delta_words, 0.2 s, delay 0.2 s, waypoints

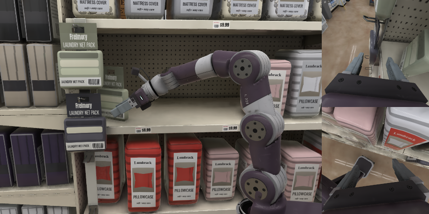R 741 414 838, -20 93 31, 85 0 52, 94. L -154 220 840, -85 52 4, 5 1 100, 66. Camera 685, 0 24 97, 100 0 0

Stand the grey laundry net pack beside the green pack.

R right 0 L left 24 down 8 near 2 ccw 5 tipright 1
